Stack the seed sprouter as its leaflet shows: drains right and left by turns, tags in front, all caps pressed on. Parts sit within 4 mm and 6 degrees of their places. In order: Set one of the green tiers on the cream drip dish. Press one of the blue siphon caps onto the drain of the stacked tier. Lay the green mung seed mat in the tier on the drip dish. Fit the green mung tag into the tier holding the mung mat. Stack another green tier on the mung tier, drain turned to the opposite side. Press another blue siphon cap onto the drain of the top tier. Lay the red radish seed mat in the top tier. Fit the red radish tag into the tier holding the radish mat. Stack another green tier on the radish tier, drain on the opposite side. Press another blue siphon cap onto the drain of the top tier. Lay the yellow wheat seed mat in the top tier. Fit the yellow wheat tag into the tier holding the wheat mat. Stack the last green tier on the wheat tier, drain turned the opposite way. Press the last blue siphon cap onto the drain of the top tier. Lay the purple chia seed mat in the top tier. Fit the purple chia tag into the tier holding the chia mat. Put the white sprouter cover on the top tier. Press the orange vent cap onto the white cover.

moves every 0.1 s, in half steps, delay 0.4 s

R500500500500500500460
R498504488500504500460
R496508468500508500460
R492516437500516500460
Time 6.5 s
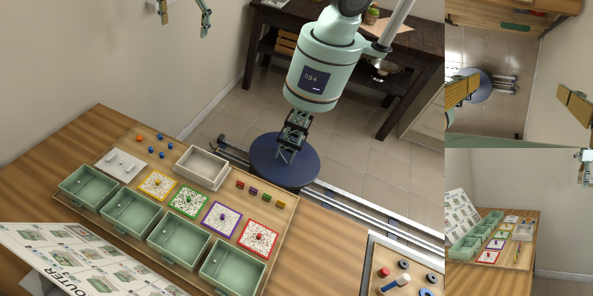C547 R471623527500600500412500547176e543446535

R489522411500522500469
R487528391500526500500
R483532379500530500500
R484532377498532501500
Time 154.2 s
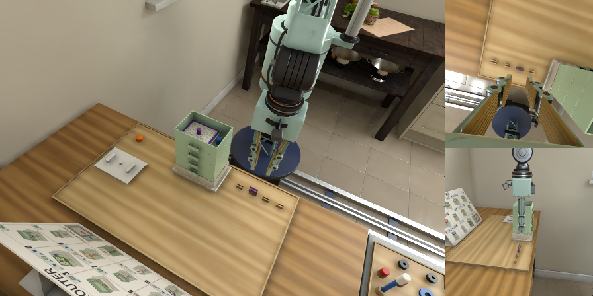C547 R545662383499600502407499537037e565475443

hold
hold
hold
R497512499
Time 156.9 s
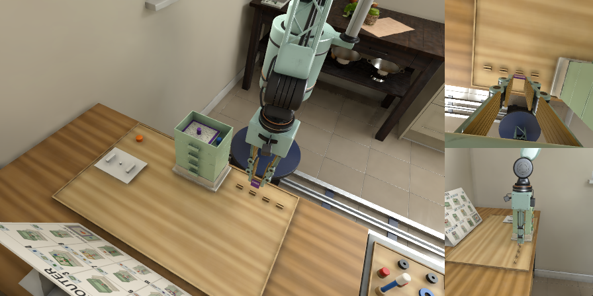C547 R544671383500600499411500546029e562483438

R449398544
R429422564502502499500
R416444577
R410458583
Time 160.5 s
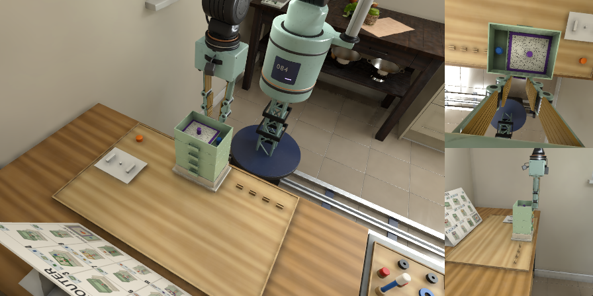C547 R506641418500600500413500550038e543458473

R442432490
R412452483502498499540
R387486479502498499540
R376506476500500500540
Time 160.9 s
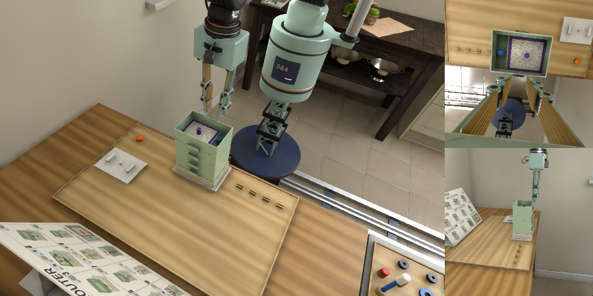C547 R505630417499600499413500550038e546454477

R372516477500500500540
R370518476501500502540
R370518476499500504540
R370516476497498505530
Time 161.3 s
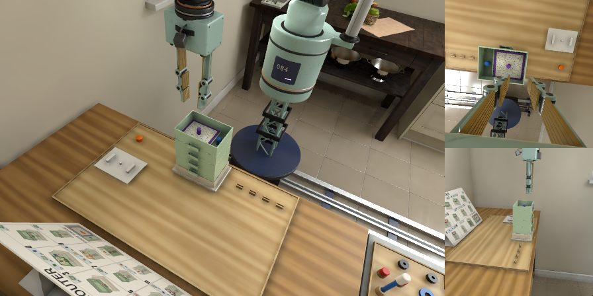C547 R486622414500600500413500549054e540454481

R372518477
R372524477
R383544478
R399568481
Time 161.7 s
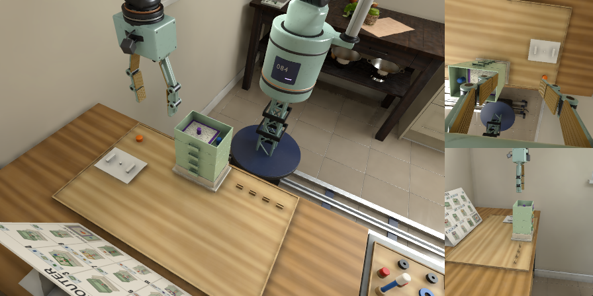C547 R459625409502600501413501549111e524467476

R430596487
R460618492497498505500
R482630497
R494630500
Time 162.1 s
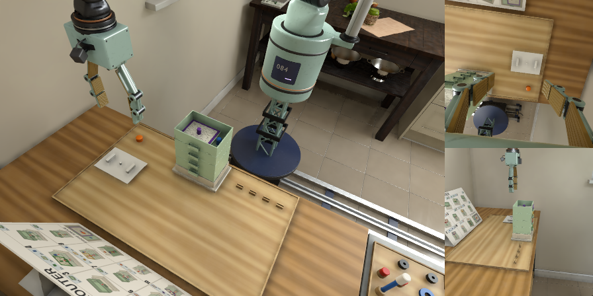C547 R434631404502600501412501548119e508483472

R501626502
R502616499497500505500
R502590499
R501562502
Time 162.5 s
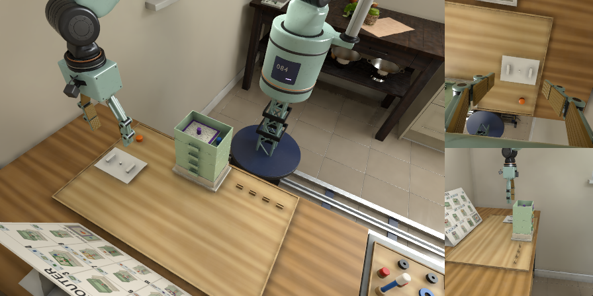C547 R426656403502600501412501547119e497501467

R501530502
R500512500
hold
hold
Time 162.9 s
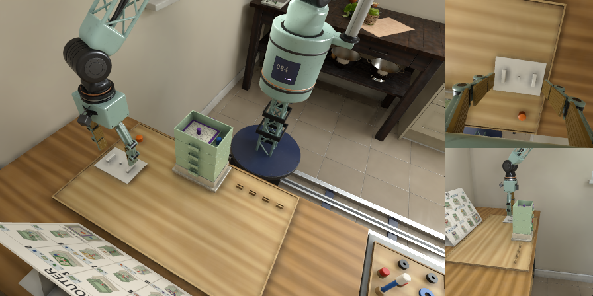C547 R426677402500600501412500547119e492515462

R500516500
R500530500
R500538500
R500534500
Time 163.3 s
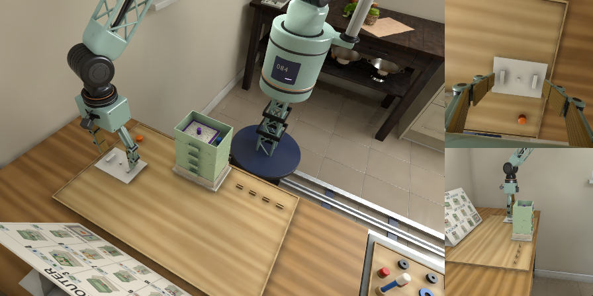C547 R426680403500600500412500547119e492517461

R500520500
hold
R501498502
R501498502500500500474
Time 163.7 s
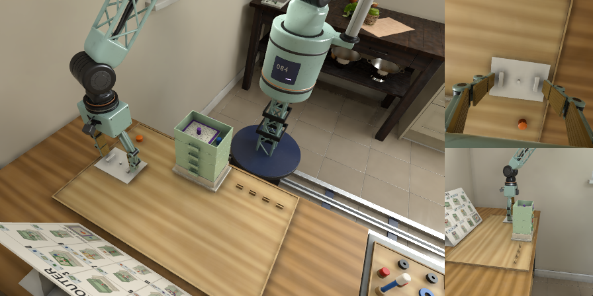C547 R426685403500600500412500547119e491520461

hold
R500500500
hold
hold
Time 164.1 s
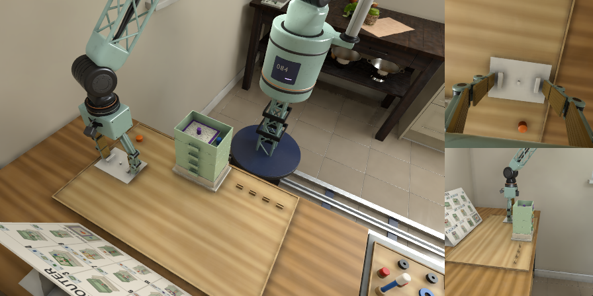C547 R426687403500600500412500547119e490522460

hold
hold
hold
R500480500
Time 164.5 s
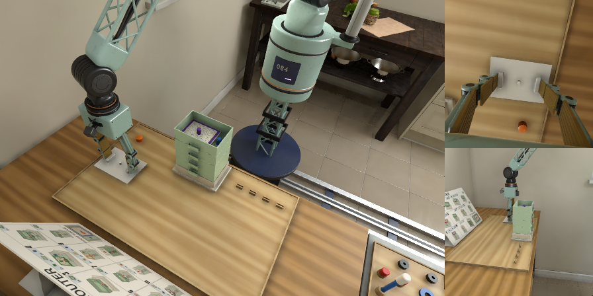C547 R426687403500600500412500547101e490522460

R500456500
R500420500
R500398500
R499378498
R502372499
R511372501
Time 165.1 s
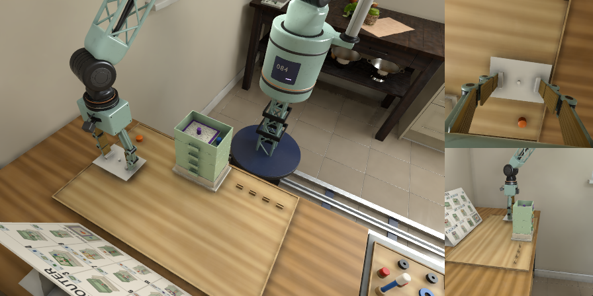C547 R426681403499600500412499547101e491518461

R527376499
R557392500
R586414499
R609438499
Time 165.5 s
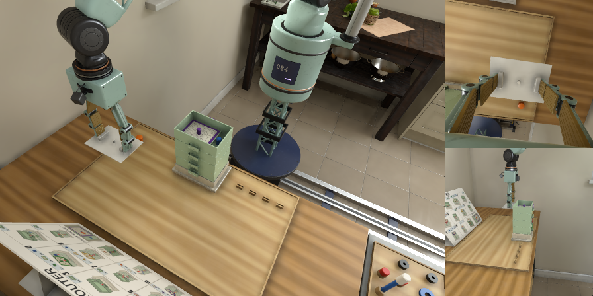C547 R426656403499600499412499547101e497502466

R622454499
R626464500
R626464500
R626464500
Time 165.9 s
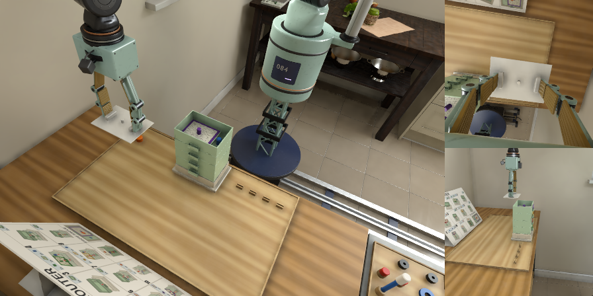C547 R440634403498600499412499547101e508484471

R626466498
R622468499
R614476500
R592500499
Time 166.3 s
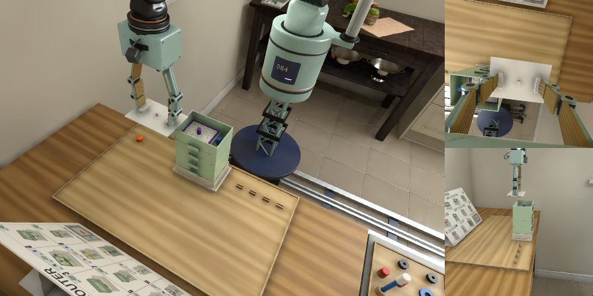C547 R463627403497600499412498547101e525468473

R567528499
R535548499
R515548499
R504530501
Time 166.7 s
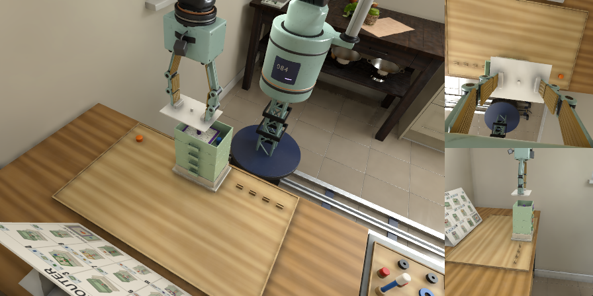C547 R491620403497600499412498547101e541457475

R500510500
hold
hold
hold
